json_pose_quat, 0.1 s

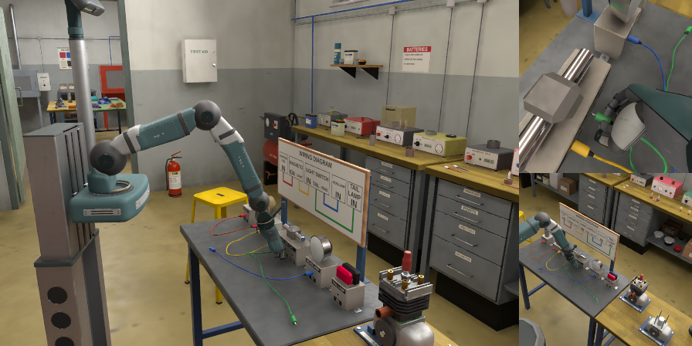R 620 115 807, 13 63 -77, 27 -77 -58, 2, tips 18 35 106, 20 57 108, 6 46 62. Base. Camera 479 -1338 1521, 5 96 -27, 100 -5 0
{"arm": {"position": [0.620, 0.115, 0.807], "rotation": [0.324, -0.934, -0.105, -0.107], "gripper": 0.002, "thumb": [0.018, 0.035, 0.106], "index": [0.020, 0.057, 0.108], "middle": [0.006, 0.046, 0.062]}, "base": [0.000, 0.000, 0.000]}

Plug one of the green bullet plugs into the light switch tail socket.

{"arm": {"position": [0.626, 0.117, 0.807], "rotation": [0.325, -0.934, -0.105, -0.107], "gripper": 0.000, "thumb": [0.019, 0.044, 0.102], "index": [0.021, 0.048, 0.103]}}
